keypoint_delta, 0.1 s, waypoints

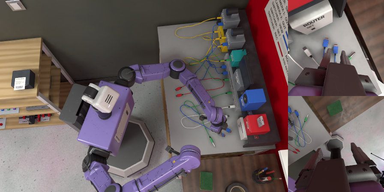R 112 1220 129, 0 100 0, -31 0 -95, 94. L 351 1464 330, 35 91 -22, -54 0 -84, 33. Base. Camera 1528, -6 93 36, 100 7 0

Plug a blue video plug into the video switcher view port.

R500500500499500501500500500 L494528498520493497512494501 B500500500
